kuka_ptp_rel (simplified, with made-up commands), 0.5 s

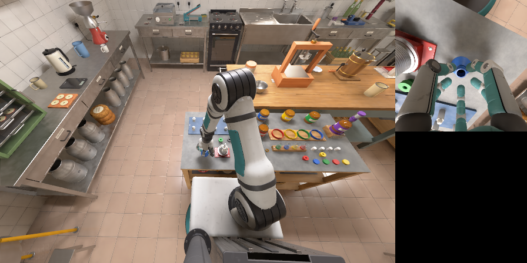R joints -21 44 123 0 13 -37, 437 147 50, 0 0 -100, 52 85 0, 43, tips 0 -30 147, 28 -9 147, 17 24 147, -17 23 147, -28 -9 147. Torso joints 805. Base. Camera 13 190 929, 55 2 -83, 3 -100 0

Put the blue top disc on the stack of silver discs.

PTP_REL {A1 -0.06, A2 4.00, A3 -1.91, A4 0.05, A5 -2.11, A6 0.01}
GRIP(43.1)
